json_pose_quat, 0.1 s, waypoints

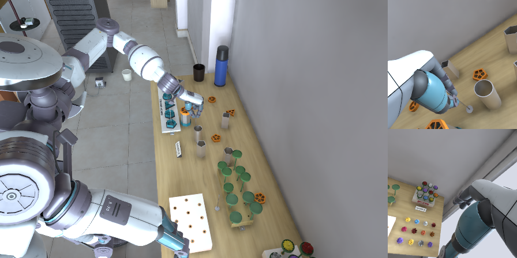R 407 -499 1446, 0 0 -100, 96 -27 0, 119, tips 21 -14 152, 30 130 154, 6 130 155. L 639 325 971, 10 0 -99, -99 0 -10, 0, tips 21 -47 153, 25 -66 155, 9 -54 84. Base. Camera 473 -688 1931, 10 68 -72, 99 -15 0
{"right": {"position": [0.407, -0.499, 1.446], "rotation": [0.000, -0.796, -0.605, 0.002], "gripper": 0.119, "thumb": [0.021, -0.014, 0.152], "index": [0.030, 0.130, 0.154], "middle": [0.006, 0.130, 0.155]}, "left": {"position": [0.639, 0.325, 0.971], "rotation": [0.037, -0.705, 0.708, -0.035], "gripper": 0.000, "thumb": [0.021, -0.047, 0.153], "index": [0.025, -0.066, 0.155], "middle": [0.009, -0.054, 0.084]}, "base": [0.000, 0.000, 0.000]}

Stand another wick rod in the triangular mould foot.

{"right": {"position": [0.406, -0.499, 1.447]}, "left": {"position": [0.639, 0.325, 0.972], "rotation": [0.041, -0.706, 0.706, -0.035], "thumb": [0.021, -0.053, 0.151], "index": [0.025, -0.060, 0.153]}}
